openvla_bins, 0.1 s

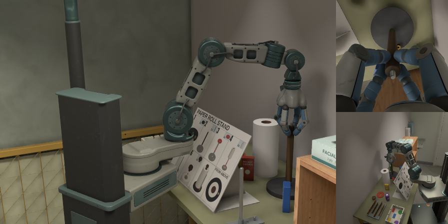R 449 67 1750, 3 96 28, 77 15 -62, 17, tips 0 -16 156, 18 0 156, 0 20 157, -18 0 156. Base. Camera 808, -3 -96 -28

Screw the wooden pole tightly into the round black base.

128 128 128 130 168 140 3 128 128 128 128 128 128 128 128 128 128 128 128 128 128 128
